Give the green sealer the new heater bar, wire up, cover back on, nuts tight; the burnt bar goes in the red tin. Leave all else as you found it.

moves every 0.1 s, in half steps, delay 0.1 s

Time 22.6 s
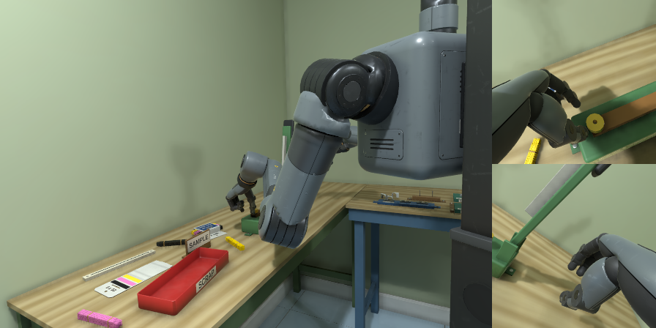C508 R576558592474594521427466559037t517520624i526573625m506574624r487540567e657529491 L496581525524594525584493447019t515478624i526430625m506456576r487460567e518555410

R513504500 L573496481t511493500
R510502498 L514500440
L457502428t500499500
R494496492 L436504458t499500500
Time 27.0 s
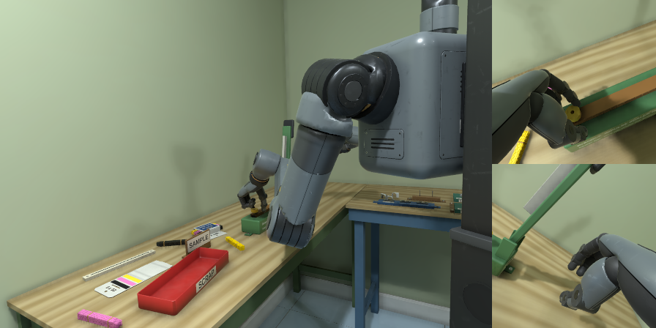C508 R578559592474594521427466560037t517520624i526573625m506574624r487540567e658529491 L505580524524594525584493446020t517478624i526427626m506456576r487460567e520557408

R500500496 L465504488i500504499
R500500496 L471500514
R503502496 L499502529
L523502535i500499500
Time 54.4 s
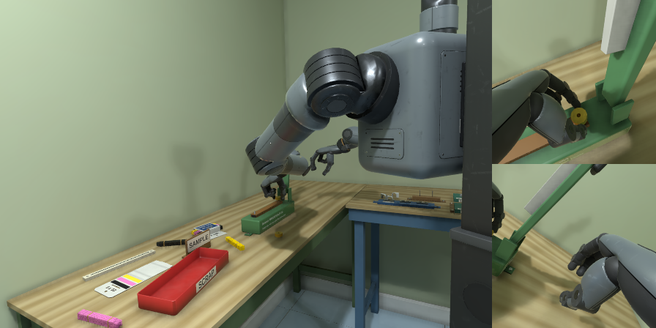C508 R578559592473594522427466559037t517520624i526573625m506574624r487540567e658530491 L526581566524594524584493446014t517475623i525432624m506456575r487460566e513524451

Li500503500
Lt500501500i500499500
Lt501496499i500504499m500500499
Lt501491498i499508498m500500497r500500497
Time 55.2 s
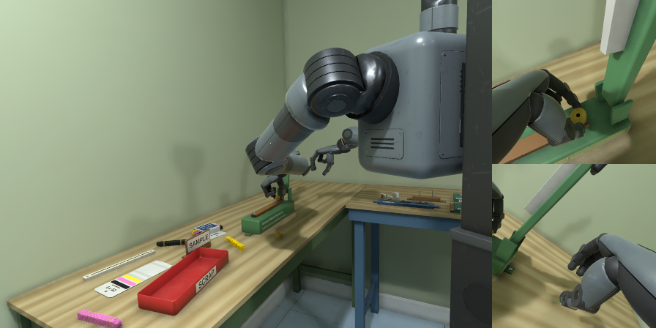C508 R578559592473594522427466559037t517520624i526573625m506574624r487540567e658530491 L526581566524594524584493446009t516471623i525436624m506456571r487460563e513523451

L500492496m500500497r500500497
L500484496i499511496m500500497r500500497
L500478496
L503476492m500500497r500499498
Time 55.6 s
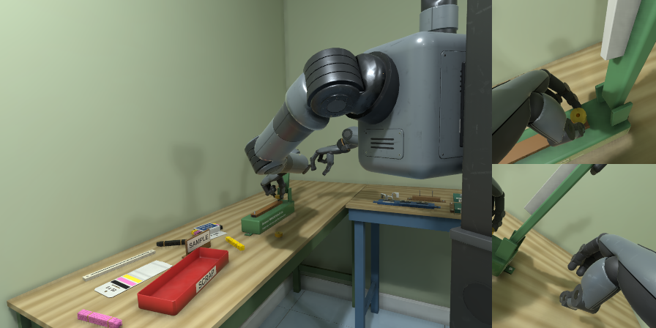C508 R578559592473594522427466559037t517520624i526573625m506574624r487540567e658530491 L526579566524594524584493446009t515471623i525436624m506456568r487460560e512523451

L505482473
L506496448
L509502425t504488497i499511497m500499498r500499499
L511502411e457522452
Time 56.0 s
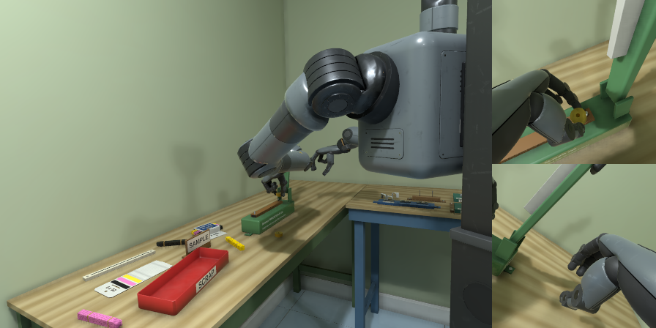C508 R578559592473594522427466559037t517520624i526573625m506574624r487540567e658530491 L527576559524594524584493446009t515471623i525436624m506456565r487459558e508525447

L512502404e456518450
L514506405500500500500r500499499e464520448
L515518406e473522448
L512534414e481522451
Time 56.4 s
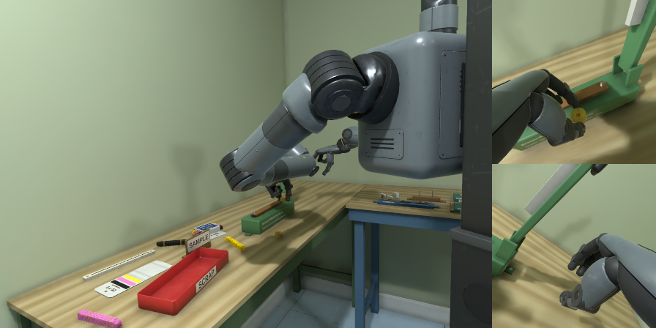C508 R578559592473594522427466559037t517520624i526573625m506574624r487540567e658530491 L530577540523594525584493446010t516471623i525435625m506455564r487458557e497530434

L510556429e492524460
L508572443e502526468
L506566462e509520482
L504552476e510514493
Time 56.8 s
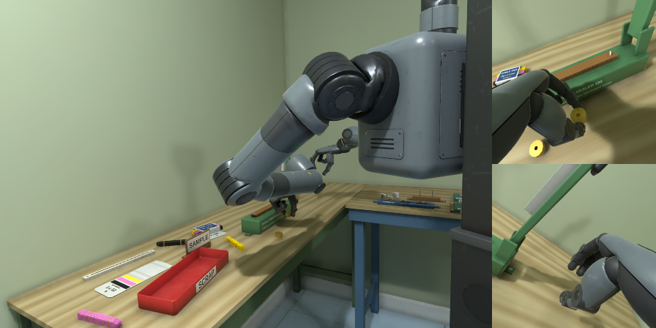C508 R578559592473594522427466559037t517520624i526573625m506574624r487540567e658530491 L532589526524594525584493446010t516471623i525435625m506455564r486457556e494535422

L505538487e511510504
L501528493
L501520497
L501514497
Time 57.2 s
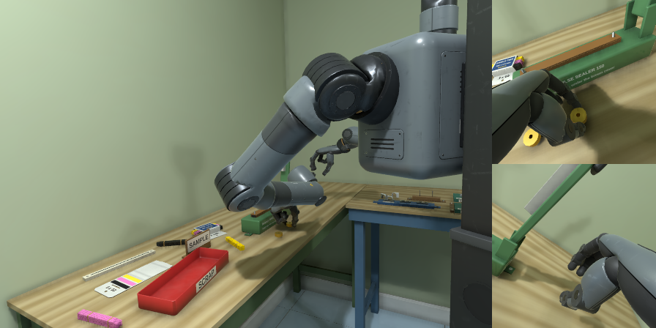C508 R578559592473594522427466559037t517520624i526573625m506574624r487540567e658530491 L532596524524594524584493446010t516471623i525435625m506455564r486457556e495538420

hold
L501502497
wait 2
Lt502494499i500506498
Lt501500500i500501500
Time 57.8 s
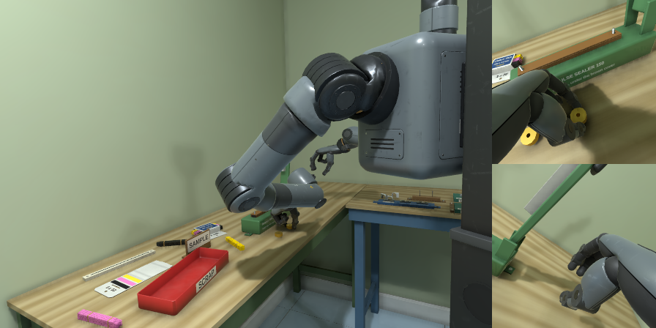C508 R578559592473594522427466559037t517520624i526573625m506574624r487540567e658530491 L532598524524594524584493446010t516471623i525435625m506455564r486457556e495538420

Lt500501500i500499500
Lt500501500i500498500
Lt500502500i500498500
Lt500503500i500498500
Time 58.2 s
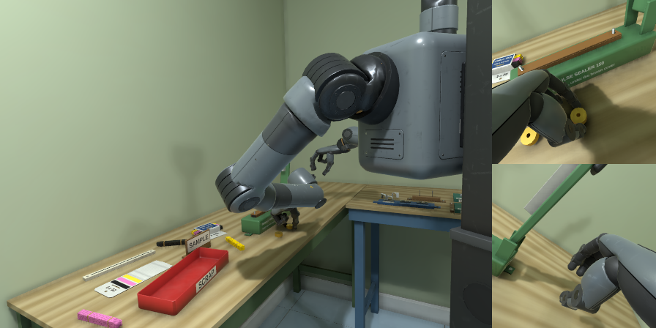C508 R578559592473594522427466559037t517520624i526573625m506574624r487540567e658530491 L532598524524594524584493446013t516473623i525433625m506455564r486457556e495538420

Lt500503500i500498500
Lt500503500i500497500m500501505r500501504
Lt500503500m500502507r500502506
Lm500502507r500502508
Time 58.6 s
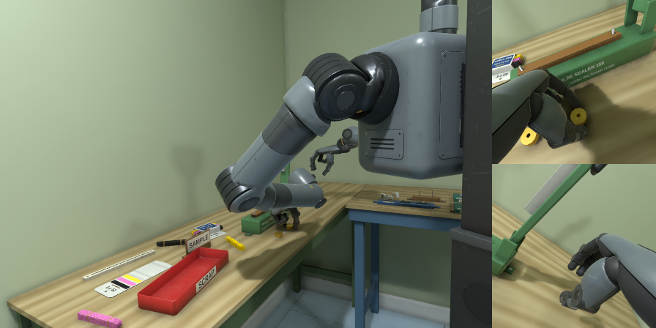C508 R578559592473594522427466559037t517520624i526573625m506574624r487540567e658530491 L532598524524594524584493446017t516476623i526430625m506455566r487458558e495538420

L501488497t501502500m500500506
L498464496m500500504r500500504
L488442488499498507500m500499503
L471430476499496516500e478472506
